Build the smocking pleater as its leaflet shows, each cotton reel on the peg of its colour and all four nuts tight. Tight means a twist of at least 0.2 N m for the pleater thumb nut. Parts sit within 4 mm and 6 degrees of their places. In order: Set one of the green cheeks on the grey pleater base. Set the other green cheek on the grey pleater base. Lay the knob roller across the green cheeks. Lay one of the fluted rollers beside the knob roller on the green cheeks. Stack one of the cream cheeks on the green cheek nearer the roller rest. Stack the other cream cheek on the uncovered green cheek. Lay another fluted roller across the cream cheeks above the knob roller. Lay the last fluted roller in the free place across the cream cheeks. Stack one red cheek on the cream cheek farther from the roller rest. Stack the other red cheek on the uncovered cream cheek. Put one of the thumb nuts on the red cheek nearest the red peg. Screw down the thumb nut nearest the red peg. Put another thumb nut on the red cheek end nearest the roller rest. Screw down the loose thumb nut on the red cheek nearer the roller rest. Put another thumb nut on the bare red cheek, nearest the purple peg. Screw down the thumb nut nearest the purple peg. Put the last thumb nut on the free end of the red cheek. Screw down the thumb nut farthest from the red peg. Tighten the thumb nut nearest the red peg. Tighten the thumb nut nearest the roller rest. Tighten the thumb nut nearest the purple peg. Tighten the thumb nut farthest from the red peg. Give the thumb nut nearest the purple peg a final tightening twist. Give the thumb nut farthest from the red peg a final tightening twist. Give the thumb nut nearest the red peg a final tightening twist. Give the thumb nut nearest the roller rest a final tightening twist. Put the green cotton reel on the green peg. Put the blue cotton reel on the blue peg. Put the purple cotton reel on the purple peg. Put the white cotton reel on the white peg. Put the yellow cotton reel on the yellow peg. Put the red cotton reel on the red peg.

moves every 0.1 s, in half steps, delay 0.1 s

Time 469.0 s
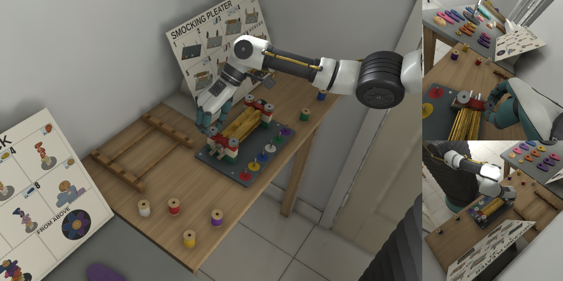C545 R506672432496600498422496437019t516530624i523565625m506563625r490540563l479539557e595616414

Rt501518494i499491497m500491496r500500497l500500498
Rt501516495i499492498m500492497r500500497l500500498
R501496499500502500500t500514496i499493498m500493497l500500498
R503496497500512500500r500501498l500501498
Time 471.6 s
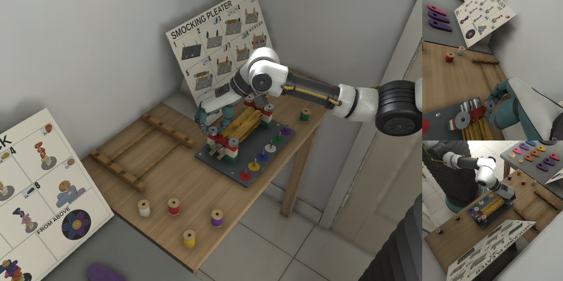C545 R506672431495600500401495491018t514530624i523563625m506562625r490543556l478542551e607628406

R501496496501524501500
R500496497501528501500
R500496494500528500500i496482493m502485493
R499496496500530500500
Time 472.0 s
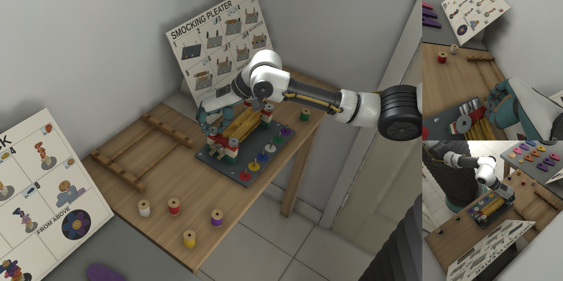C545 R507672432495600501400495504015t514531623i525563625m503560624r490543556l478542551e607630403

R499496496500530500500
R500496494499528501500
R500496492499528501500t509533485m499486493
R499496493501528501500
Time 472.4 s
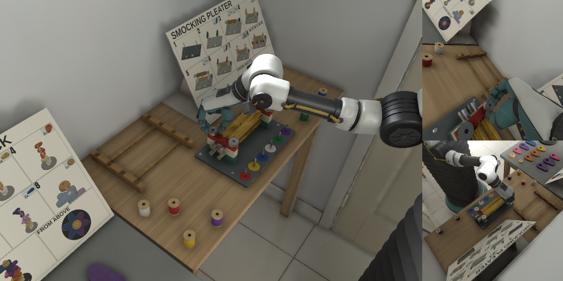C545 R507672432495600501403495523016t513531624i525564625m507560625r490543556l478542551e607631399

R499496493501528501500t511532486i496483494
R499496493500528500500
R499496493500530500500t513532486m499486494
R499496493500530500500
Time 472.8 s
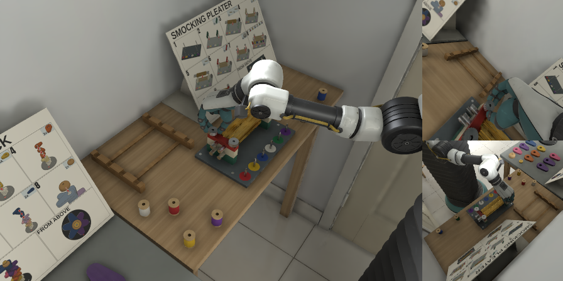C545 R507672432495600503409495541016t511531623i524564625m506560625r490543556l478542551e607631395

R497496494500528500500
R501496499500494500500t514532487
hold
hold
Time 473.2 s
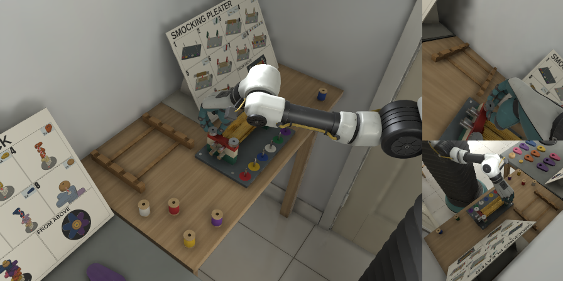C545 R507672432496600503414495551016t512531623i523564625m505560625r490543556l478542551e605631393

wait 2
Rt509522492i498488496m500492496
Rt502505499i500497499m500498499
Rt500498500i500502500m500501500
Rt500497500i500504500m500503500
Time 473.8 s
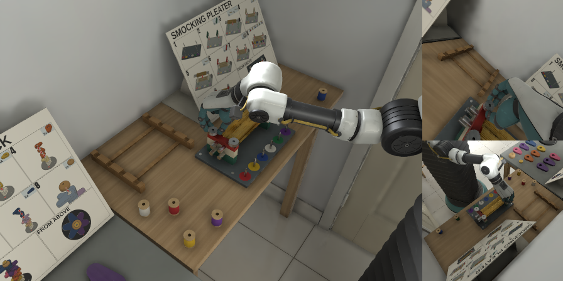C545 R507672432496600503412495547018t513530624i524565625m505560625r490543556l478542551e606631394

Rt501494500i500507500m500508500r500499501l500500501
Rt502492500i500508500m500512500r500498503l500498503
Rt502494500i500503500m501509500r500497504l500499502
Rt502498500m501504500r500499506l501498505
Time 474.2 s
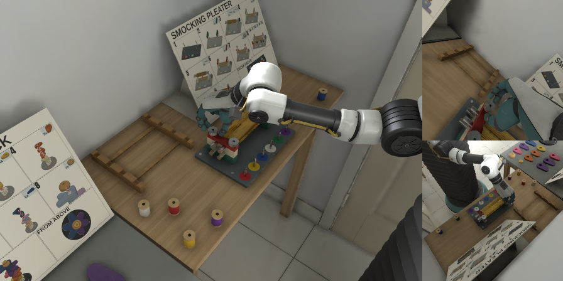C545 R507672432496600503412495547034t514522624i524573625m505570625r490541558l478541553e606631394

Rm501500500r500499504l500499503
Rl500500503
Rr500500502l500500502
Rr500500502
Rr500500502l501500502
Rt500501500r500500502
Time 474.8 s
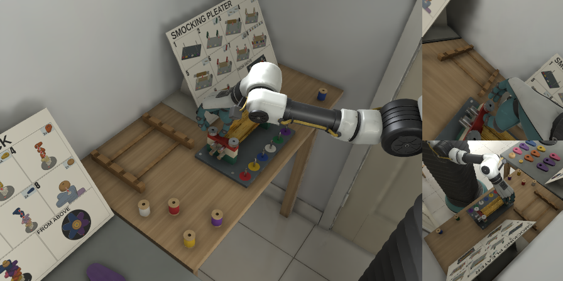C545 R507672432496600503412495547035t515522624i523572625m506572625r490540564l478539558e606631394

R501484499l500500501
R501466499
R510454504500490500500
R525456514500474500500i500499500m500499500
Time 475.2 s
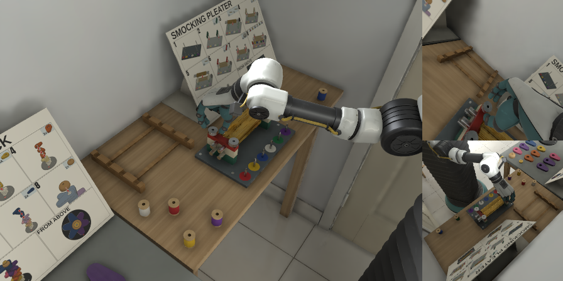C545 R507668432496600503412495547034t515523624i523572625m506572625r490540566l478540559e606631394

R539466523499462499500t500503500
R548476529499454499500t500500501
R551484529499450499500
R552490530500448497500t500499500
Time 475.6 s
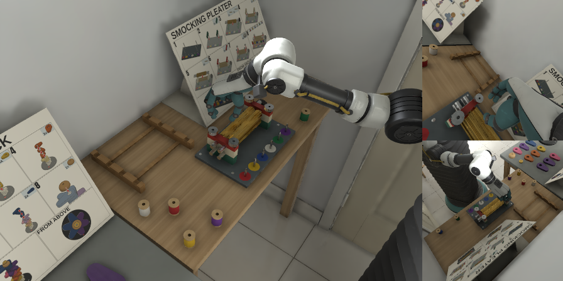C545 R514663437496600502403496522032t515523625i523571625m506571625r490540566l478539559e612632404

R551492529500448497500
R551494529499448499500
R552496530499450499500
R551496532499450499500
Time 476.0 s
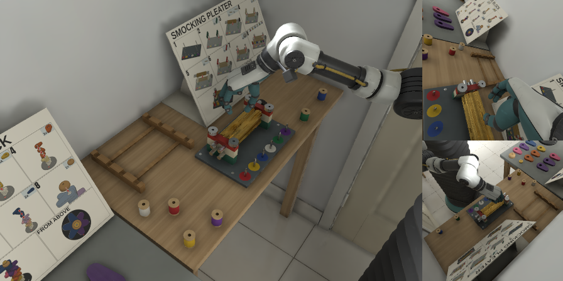C545 R524662443497600500401497486033t515523624i523571625m506571625r490540566l478539559e622629420

R549496530499450499500
R549498530499450499500
R551500529500450497500
R551502529500448497500
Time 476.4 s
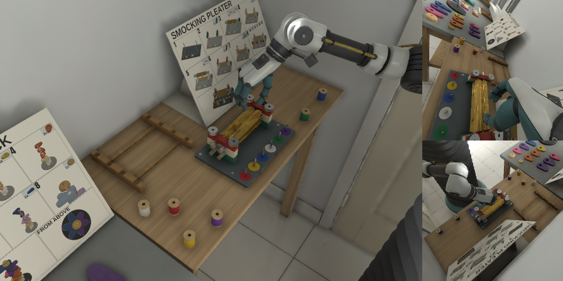C545 R534662449498600500411498454033t515523624i523571625m506571625r490540566l478539559e629621434

R548502529501450499500
R546504527501454499500
R539506523501460499500
R530508516499470499500
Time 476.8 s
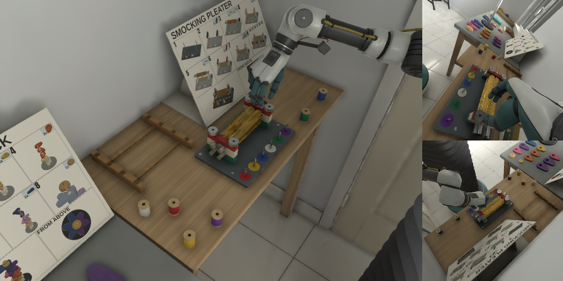C545 R543664455499600500431500427033t515523624i523571625m506571625r490540566l478539559e630615440

R520510509499480499500
R511510503501490499500
R504506499
hold
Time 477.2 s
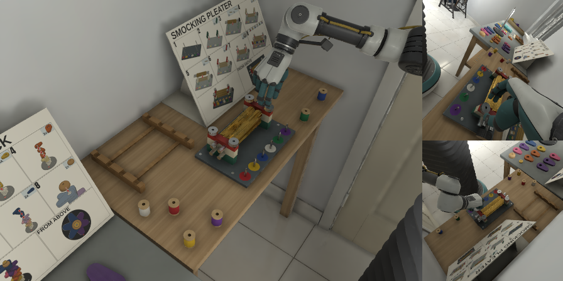C545 R547666458500600500441500419033t515523624i523571625m506571625r490540566l478539559e628614441

R501498499500500500500
hold
hold
hold
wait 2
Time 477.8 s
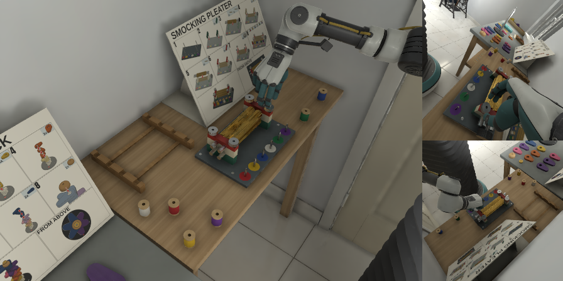C545 R547667458500600500441500419033t515523624i523571625m506571625r490540566l478539559e628614440

R501510499496500504500
R500522500491500506500
R500526500491500506500
R501520499497500503500
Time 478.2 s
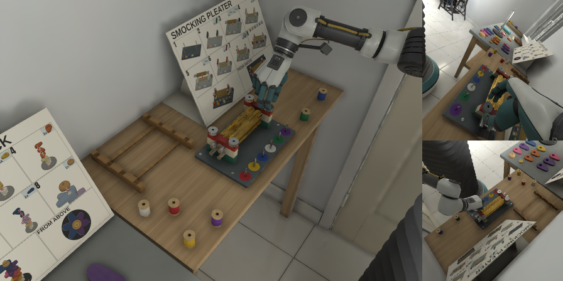C545 R547670458498600496441496419033t515523624i523571625m506571625r490540566l478539559e627614440

R503510497
hold
hold
R500496497t500505500i500496500m500496500
hold
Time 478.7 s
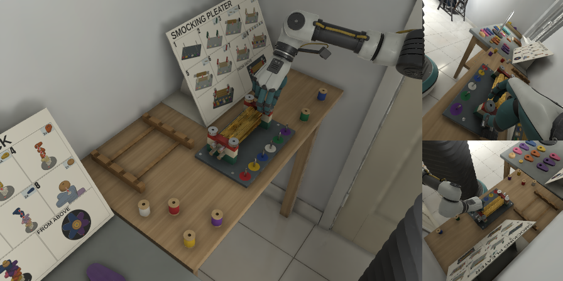C545 R547672458497600496441495419033t515523624i523571625m506571625r490540566l478539559e627615439

Rt500505500i500496500m500496500
Rt500504500i500496500m500496500
Rt500504500i500496500m500496500
Rt500506498i500497499m500498499
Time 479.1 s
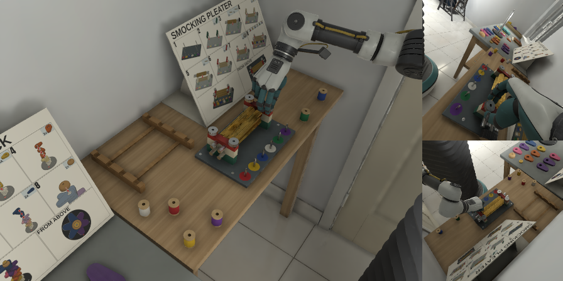C545 R546672458497600496441495419023t515528625i524566625m506566625r490540566l478539559e626615439

Rt502520493i499491497m500493496r500500497l501500498
Rt503530487i498486495m499488494
Rt503528489r500500497l501500497
Rt503528489i498484495m499487495r500500497
